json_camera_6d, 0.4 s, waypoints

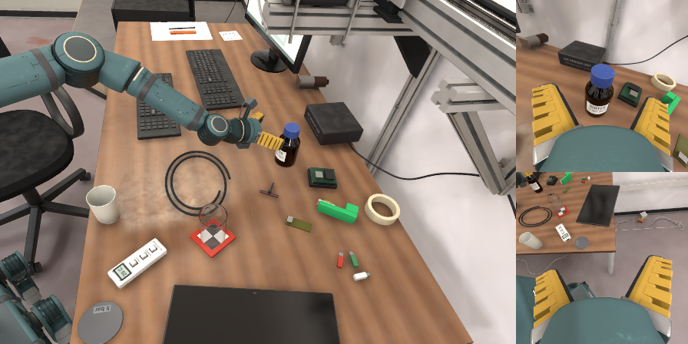R -502 244 295, 66 30 68, 33 70 -63, 87. L 43 -123 952, 82 -6 57, 45 69 -57, 87. Camera 757, 11 -68 -73
{"right": {"position": [-0.502, 0.244, 0.295], "rotation": [0.672, -0.645, -0.365, 0.330, 0.701, -0.632], "gripper": 0.087}, "left": {"position": [0.043, -0.123, 0.952], "rotation": [0.354, -0.724, -0.592, 0.449, 0.687, -0.571], "gripper": 0.087}}

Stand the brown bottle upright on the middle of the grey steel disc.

{"right": {"position": [-0.502, 0.244, 0.296], "rotation": [0.672, -0.644, -0.365, 0.330, 0.702, -0.632], "gripper": 0.087}, "left": {"position": [0.096, -0.127, 0.985], "rotation": [0.347, -0.723, -0.598, 0.442, 0.688, -0.576], "gripper": 0.086}}
